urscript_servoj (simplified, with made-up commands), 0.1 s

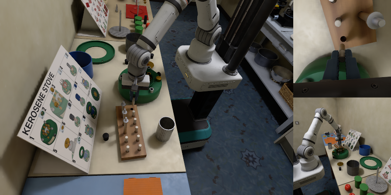R joints -33 35 99 1 46 133, 528 301 97, 0 1 -100, 98 -20 0, 10. Torso joints 474. Base. Camera 683 846 722, -25 -63 -73, -96 23 13
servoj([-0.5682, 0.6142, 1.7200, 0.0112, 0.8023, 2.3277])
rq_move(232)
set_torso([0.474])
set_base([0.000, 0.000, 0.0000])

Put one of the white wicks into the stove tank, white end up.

servoj([-0.5434, 0.4993, 1.8225, 0.0015, 0.8201, 2.2836])
rq_move(255)
